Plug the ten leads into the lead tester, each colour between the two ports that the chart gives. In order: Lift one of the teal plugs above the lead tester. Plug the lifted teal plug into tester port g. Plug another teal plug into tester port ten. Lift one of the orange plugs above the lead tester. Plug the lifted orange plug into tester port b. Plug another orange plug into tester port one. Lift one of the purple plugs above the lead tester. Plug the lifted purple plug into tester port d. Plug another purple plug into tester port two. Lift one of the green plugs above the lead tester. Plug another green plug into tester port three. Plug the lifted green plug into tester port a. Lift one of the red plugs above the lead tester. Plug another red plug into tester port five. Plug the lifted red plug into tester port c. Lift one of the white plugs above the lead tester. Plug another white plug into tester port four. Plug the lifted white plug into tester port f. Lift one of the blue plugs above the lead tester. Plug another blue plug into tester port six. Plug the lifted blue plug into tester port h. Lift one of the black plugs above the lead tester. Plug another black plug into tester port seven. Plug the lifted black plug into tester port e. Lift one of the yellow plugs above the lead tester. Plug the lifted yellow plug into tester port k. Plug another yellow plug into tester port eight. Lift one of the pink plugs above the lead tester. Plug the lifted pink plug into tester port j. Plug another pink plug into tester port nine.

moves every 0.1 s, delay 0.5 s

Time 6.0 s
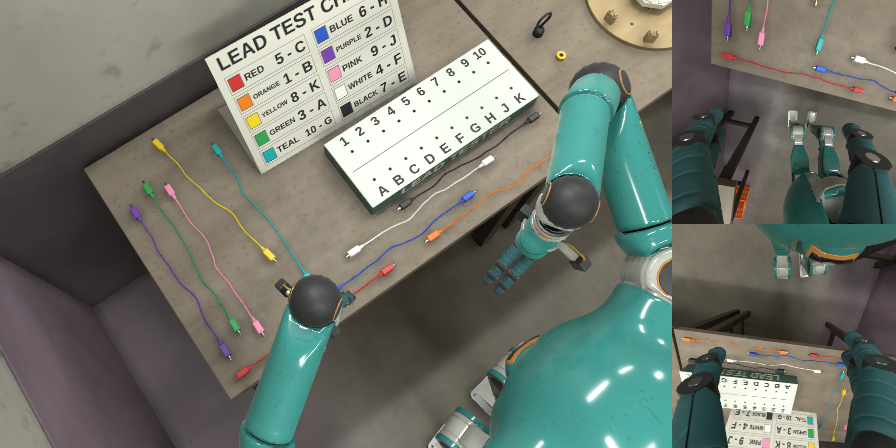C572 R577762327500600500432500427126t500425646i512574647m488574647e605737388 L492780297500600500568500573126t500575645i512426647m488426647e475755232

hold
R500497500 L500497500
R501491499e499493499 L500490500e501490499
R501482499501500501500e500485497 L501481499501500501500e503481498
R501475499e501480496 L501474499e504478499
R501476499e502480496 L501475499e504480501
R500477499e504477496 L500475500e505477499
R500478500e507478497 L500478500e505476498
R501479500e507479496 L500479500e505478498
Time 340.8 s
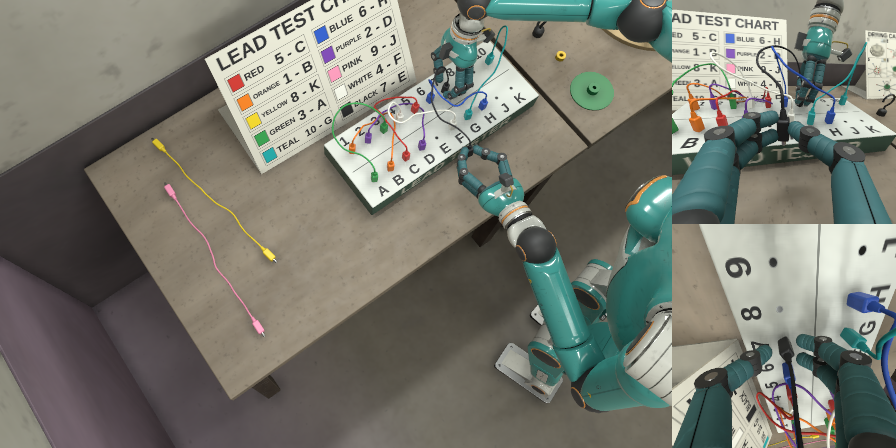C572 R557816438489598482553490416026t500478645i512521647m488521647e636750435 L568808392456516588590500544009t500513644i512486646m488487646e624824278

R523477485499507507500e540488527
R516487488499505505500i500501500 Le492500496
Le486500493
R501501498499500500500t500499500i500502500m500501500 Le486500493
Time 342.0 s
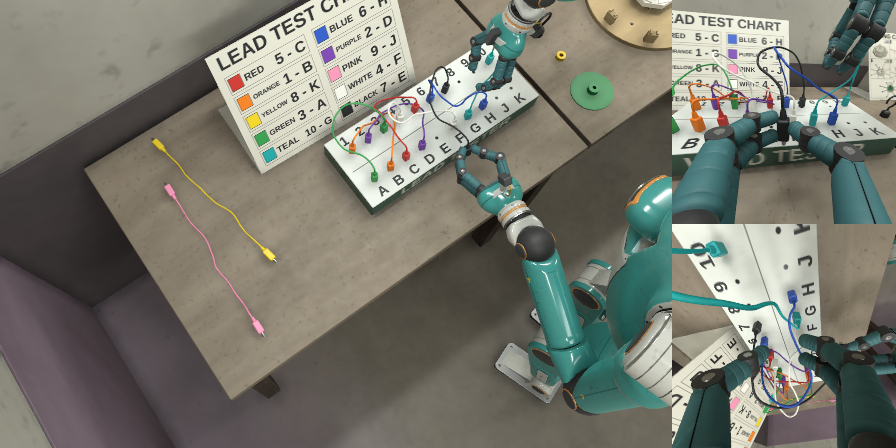C572 R571793430473595483542496409031t500475645i512524647m488524647e660740452 L567808393455515588589500546009t500513644i512486646m488487646e620824276

R501502499t500499500 L499501500500499500500e488501495
R508508495499502502500 L495501504501497501500e498500504
R518517490499505505500 L492502508501494502500e507498515
R516514492499505505500 L494502508e503499512
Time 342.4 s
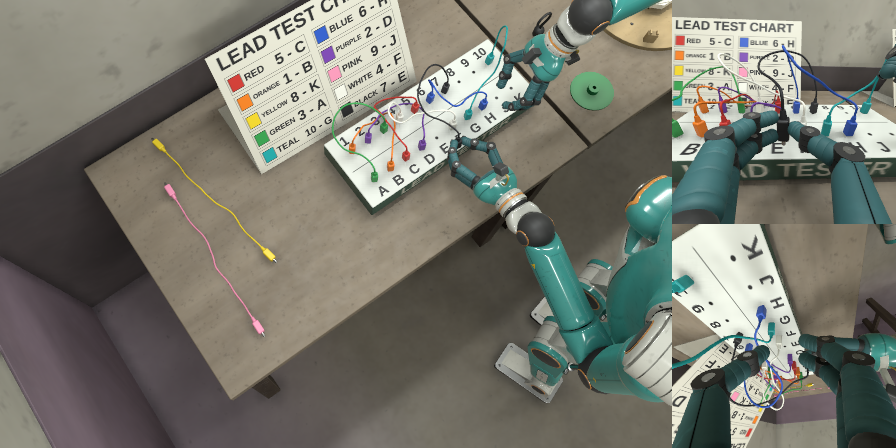C572 R584794420460590485532498405031t500475645i512524647m488524647e677739457 L562809398445512583583503555009t500513644i512486646m488487646e628824286

R507505497 Le493500502
R500501499500500501500t500499500i500501500m500501500 L499501500500499500500e487501495
R502511500500502503500 L497501503500498500500e493500501
R509528500499506506500t500499500m500502500 L494505507500496501500e505499512
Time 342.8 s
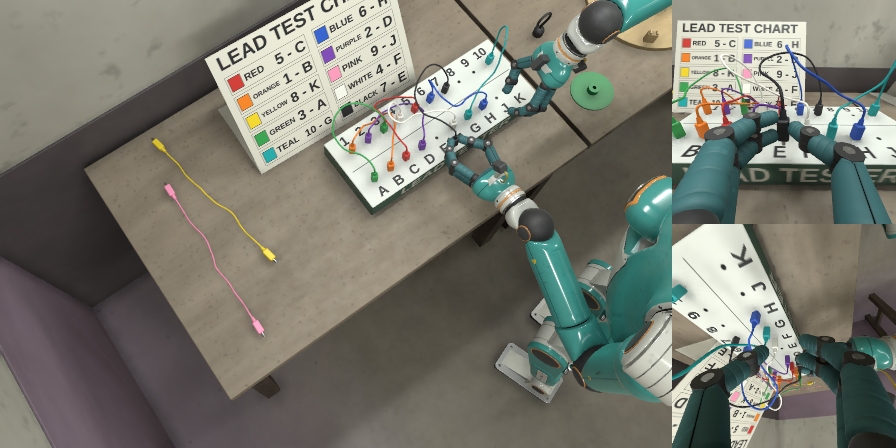C572 R588795417457589485529499404032t500475645i512524647m488524647e681740457 L561810399442511581581504558009t500513644i512486646m488487646e626824287

R512533500499507507500i500501500 L493507511e507498516
R509528499499506507500 L492507511500498501500e499498512
R505519498499504505500 L492505509e492499508
R504513498500503503500 L493506506e491500504
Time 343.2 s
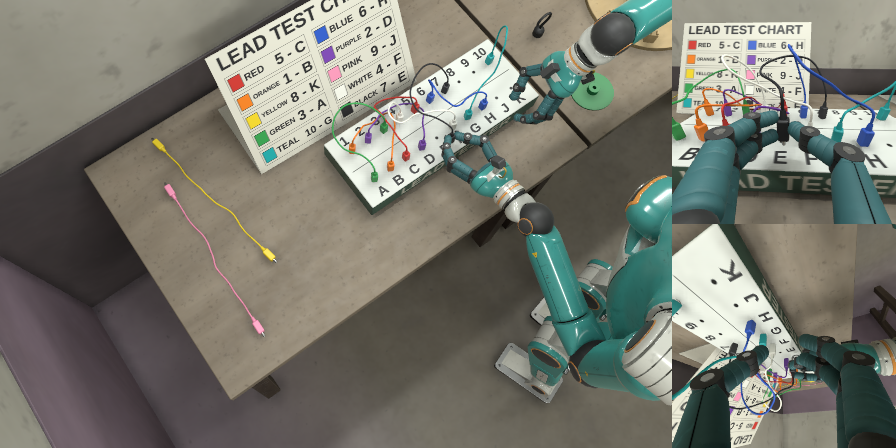C572 R592799415452587487525499403033t500474645i512524647m488524647e686742458 L559810401438510578579504562009t500513644i512486646m488487646e624824289

R502506500 L496504505e493500502
R501502500500500501500 L498503503
hold
hold
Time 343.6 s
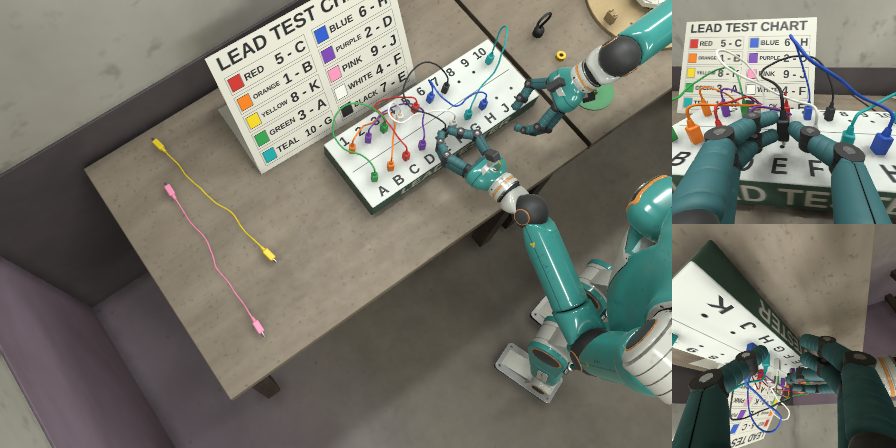C572 R596812415442581490516500401035t500473645i512525647m488526647e692750458 L556813405435509575576505565009t500513644i512486646m488487646e625823294

hold
L499501501
L499503501
L499504501
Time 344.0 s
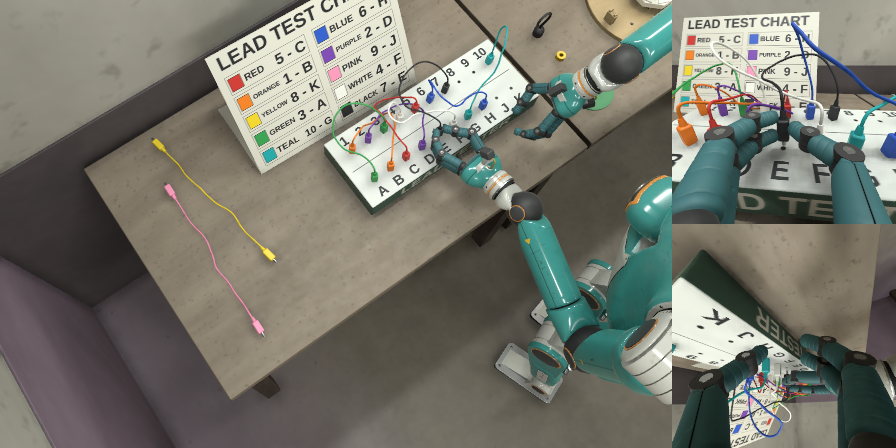C572 R596814415440580491514500401035t500473645i512526647m488526647e694753457 L554814407435509575576505565009t500513644i512486646m488487646e622823296

L499505500
hold
L500501500
hold
hold
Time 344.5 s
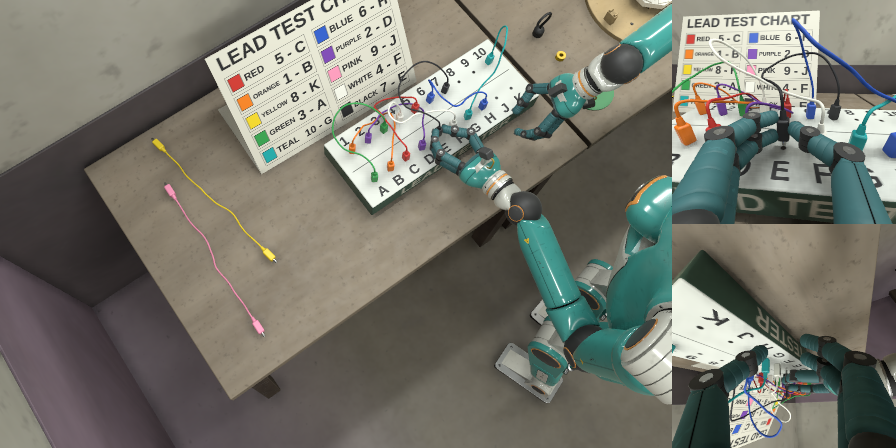C572 R596814415440580491515500401035t500473645i512526647m488526647e694753457 L554815407435509575576505565009t500513644i512486646m488487646e622823296

L500502500
L500503500
L500504500
L500505500i500508497m500509496
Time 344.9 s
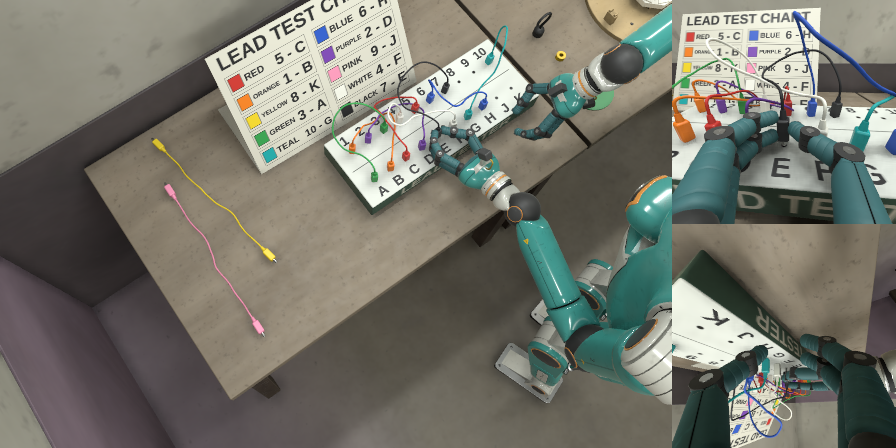C572 R596814415440580491514500401035t500473645i512526647m488526647e694753457 L554816407435509575576505565009t500513644i512486646m488487646e623823296

L500505499t500490496i500509497m500510496
L500506499t500488495i500510496m500511495
L500507500t500487495i500511496
L500508500
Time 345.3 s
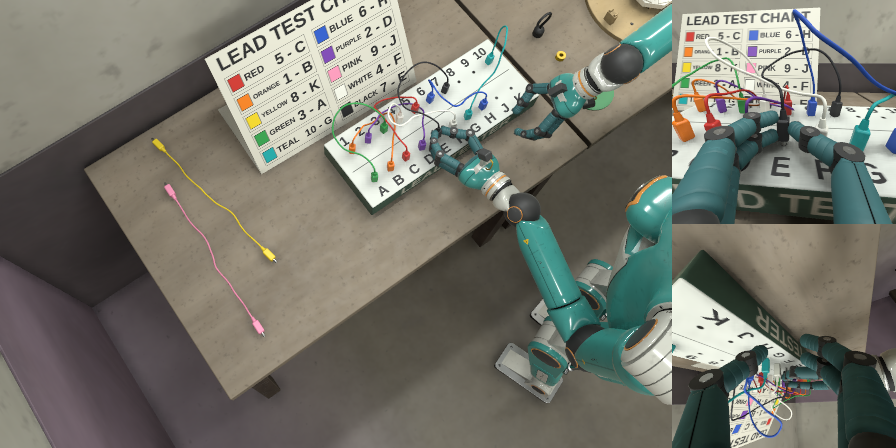C572 R596814415440580491514500401035t500473645i512526647m488526647e694753457 L554817407435509575576505565009t500513644i512486646m488487646e623823296

L500509500m500512495
L500510499e497501497
R499500501 L499510499e494501496
L499509500e495501497
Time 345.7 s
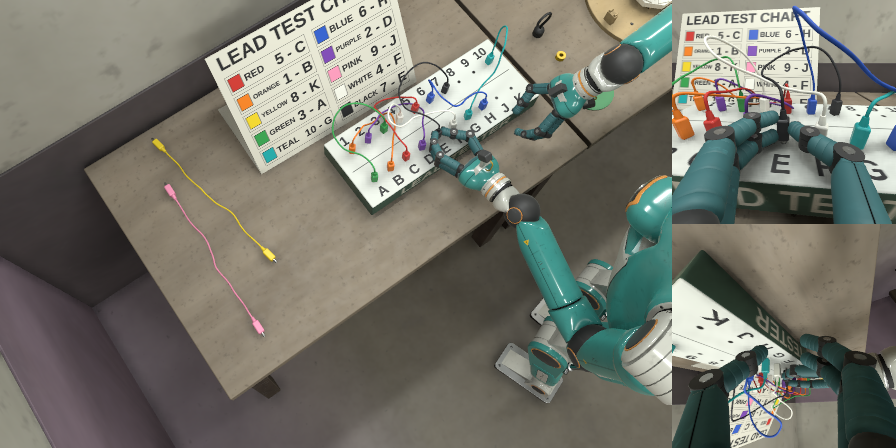C572 R596814415440580491515500401035t500473645i512526647m488526647e694753457 L554817407435508575576505565009t500512644i512486646m488487646e624823296

hold
hold
hold
L499506500
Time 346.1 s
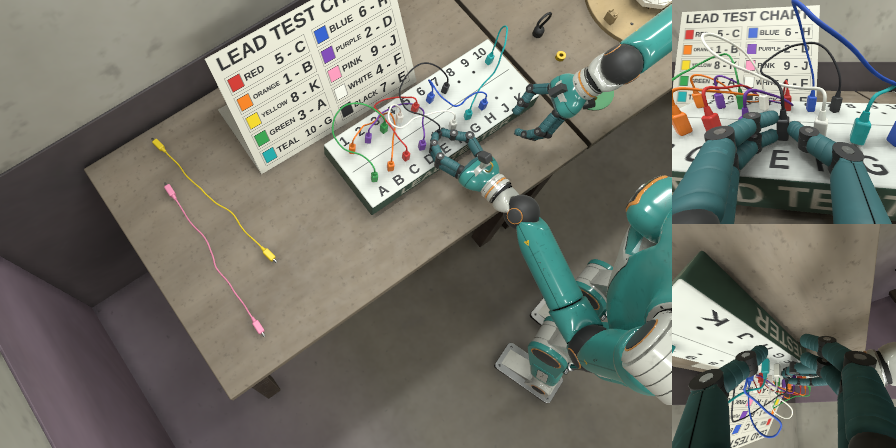C572 R596814415440580491514500401035t500473645i512526647m488526647e694753457 L554819407435508576576506565009t500512644i512486646m488487646e624823296

L499503500
L499500499
L499497499
hold
L499498500t500490495i500508497m500510496
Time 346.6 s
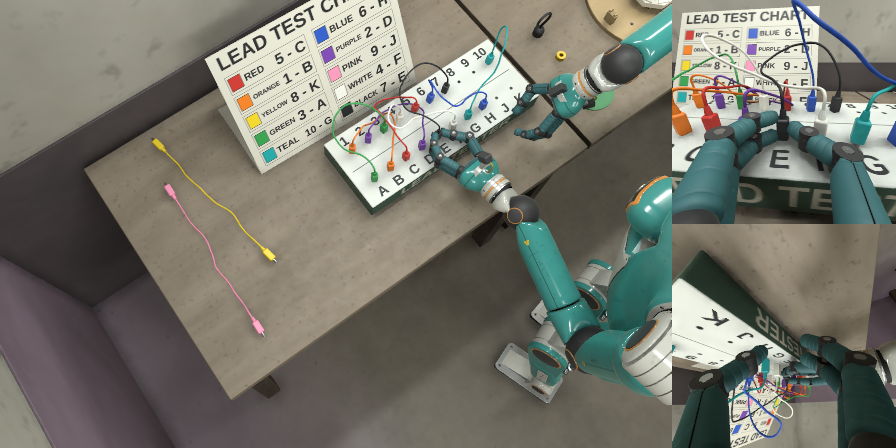C572 R596814415440580491515500401035t500473645i512526647m488526647e694753457 L554819407435507576576505565009t500512644i512486646m488487646e623823295

L499498500t500488494i500510496m500511495
Lt500487494
hold
L500500500
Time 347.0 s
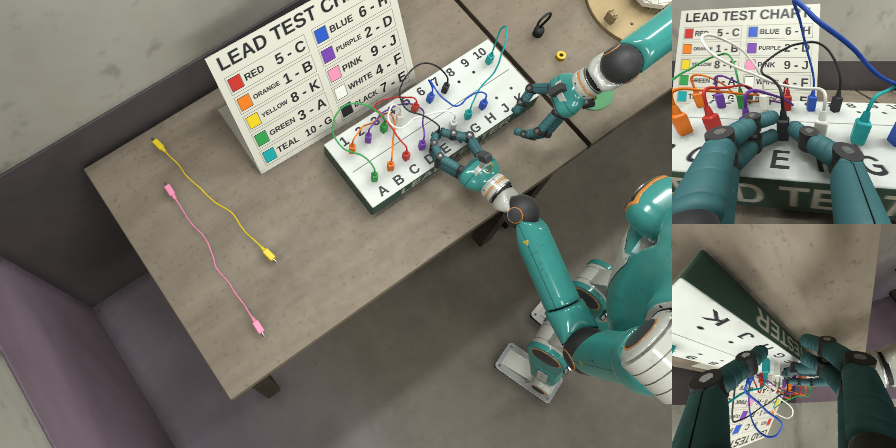C572 R596814415440580491514500401035t500473645i512526647m488526647e694753458 L554819407435509575576505565009t500512644i512486646m488487646e622823295

L500501500t500490496i500508498m500508497
L500501499t500497499i500503499m500503499
L500501498t500501500i500499500m500499500
L502500495t500502500i500498500m500498500
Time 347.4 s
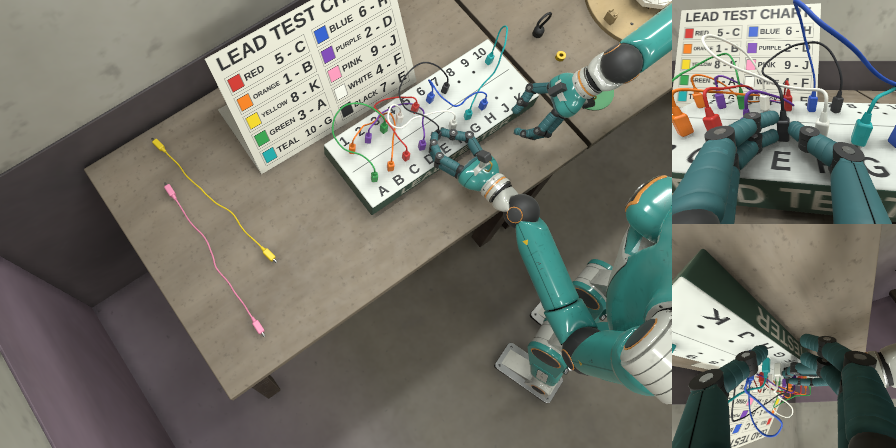C572 R596814415440580491514500401035t500473645i512526647m488526647e694753458 L554818407435509575576505565009t500512644i512487646m488488646e621823295

L507498490m500498500
L514496482499500499500
L518493475498500498500t500501500i500499500m500498500e507503474
R502499500500500499500 L511490472495499495500t500503500i500498500m500498500e494502474
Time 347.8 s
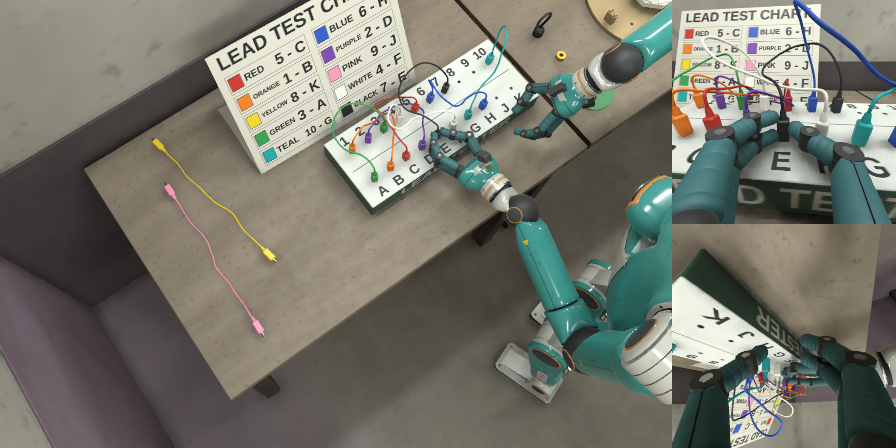C572 R596814415440580491515500401035t500473645i512526647m488526647e694753458 L554818407435509575576505565009t500513644i512486646m488487646e622823295

R503498499500499499500 L501489472492498492500t500504501i500497500m500497501e481501479
R506496499501497498500 L491487474489498489500
R509496498501496496500 L485486476486498488500t500503500i500498500m500497500
R511493498501495495500 L482485477486499487500t500502500m500498500
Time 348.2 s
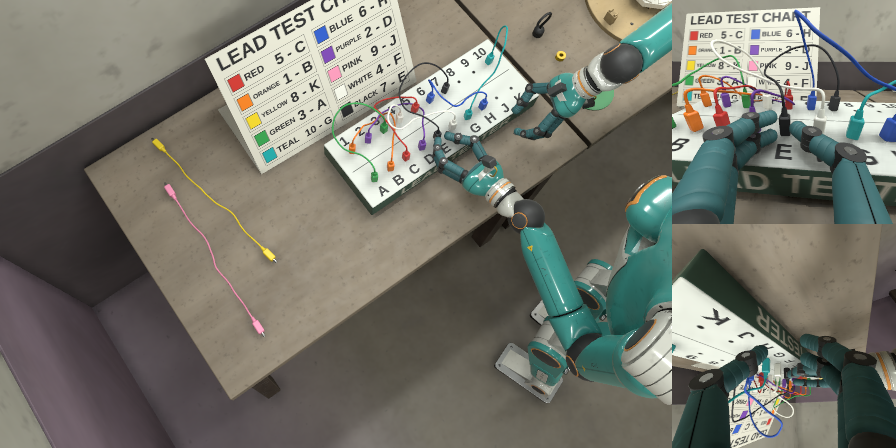C572 R596814415440580491515500401035t500473645i512526647m488526647e694753457 L557817403435510575576505565013t500515644i512484646m488485646e624824291

R513493498501495495500 L482486477486498487500t500502500i500498500m500498500
R513491498501495495500 L481487477485498487500i500499500e467493520
R513491497501494495500 L479490479485498487500i500499500e464490523
R512491497501494495500 L473494483485498487500m500499500e464488525
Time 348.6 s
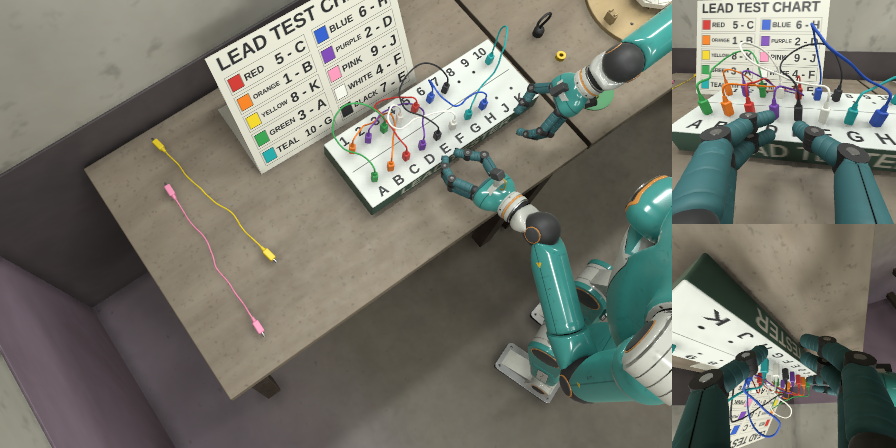C572 R597814415441580491516500401035t500473645i512526647m488526647e695751458 L559813392435522573575504566018t500518645i512482646m488483646e617824281

R513493498501494494500 L470499486485497487500t500501500e465485526
R511494498501495495500 L468500488485497487500
R508495499501496497500 L467500489486498487500i500499500m500499500
R505497499500497498500 L467500489486498487500
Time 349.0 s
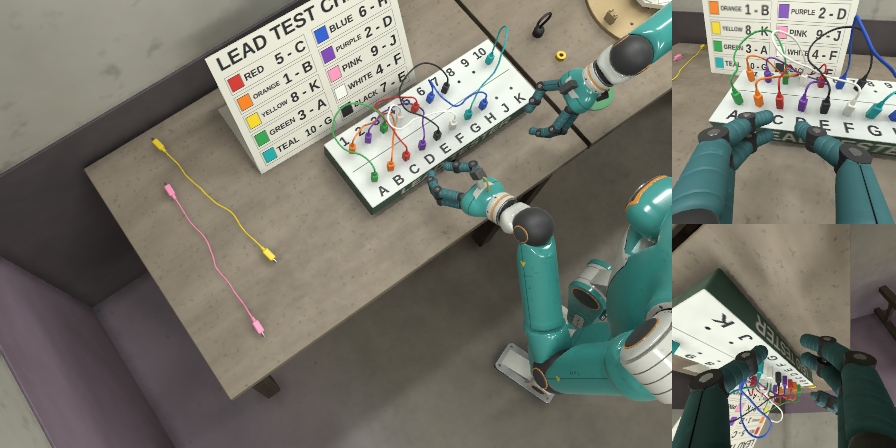C572 R603811414448584489523501403035t500473645i512526647m488526647e696746458 L552808381440548564574503567023t500520645i512481646m488481646e604822287

R503498499500498498500 L468501489486497487500
L468501490486497487500e462472513
L467501492486498487500t500501500i500499500m500499500e449463497
R500500500 L467502491485498487500e446456489
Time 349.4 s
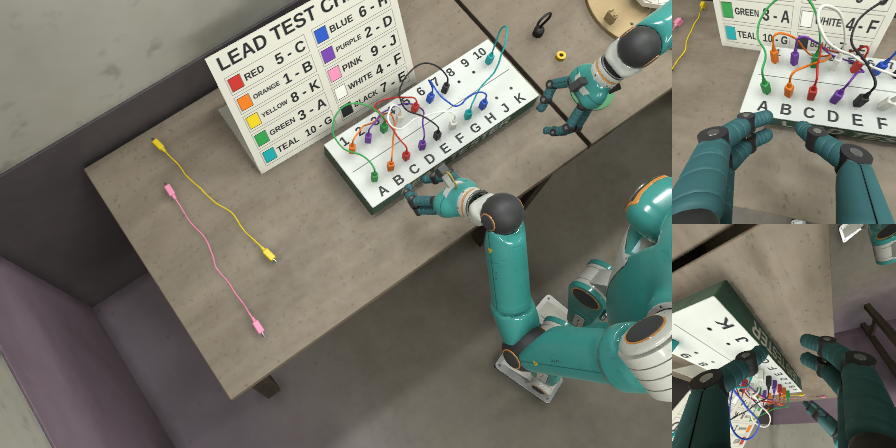C572 R609807413456589486532500405035t500473645i512526647m488526647e698741458 L539806373452574547573504569024t500521645i512480646m488480647e588816297

L468505490485498487500e456455493
L472513496486498487500e469460503
L476520502487498488500e478464512
L482522504489498490500e486470516
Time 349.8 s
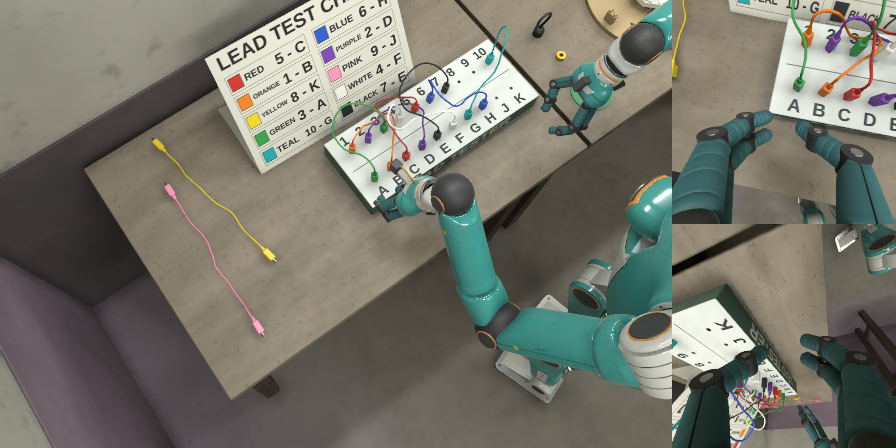C572 R610806413459590485535500406035t500473645i512526647m488526647e698739458 L525807368467590529571503570025t500521645i512479647m488479647e573806304

L487518504492498492500e494477519
L492512503494499495500
L497508502496500497500
L499504501
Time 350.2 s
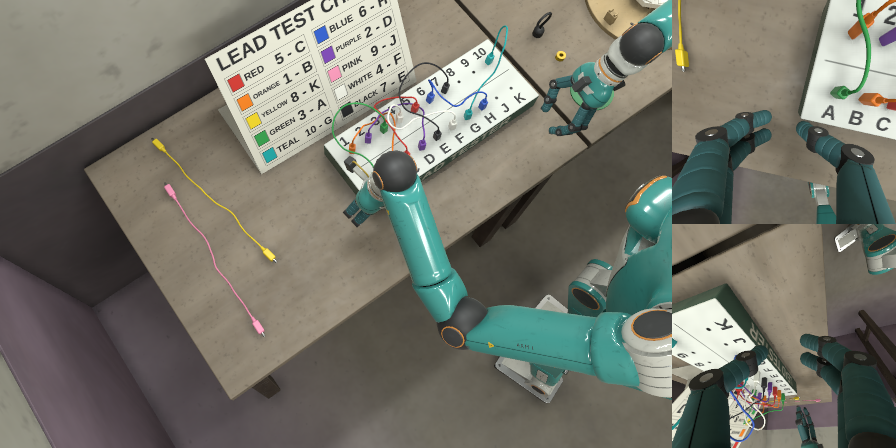C572 R610806413459590485535500406035t500473645i512526647m488526647e698739458 L512810364486599508570504571027t500522645i512478647m488478647e554787302

hold
hold
hold
B501502500
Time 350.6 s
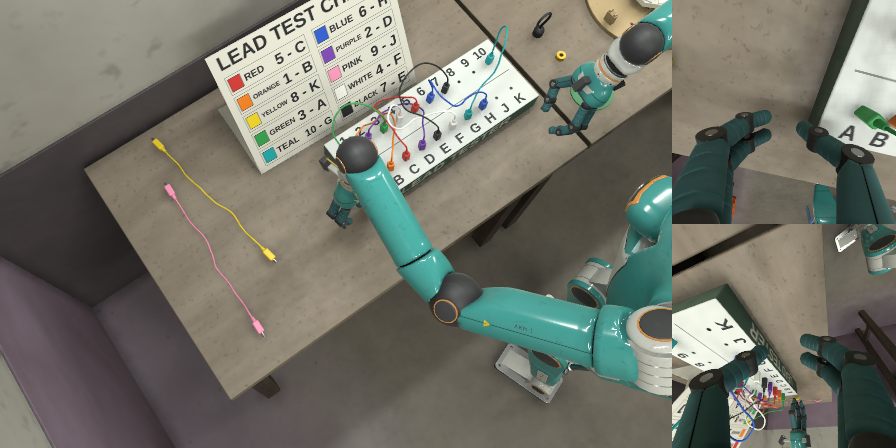C572 R610806413459590485535500406035t500473645i512526647m488526647e698739458 L506818365499600494569505572027t500522645i512478647m488478647e550776310

B503506500
B506511500
B509518500
B511524500
B513528500
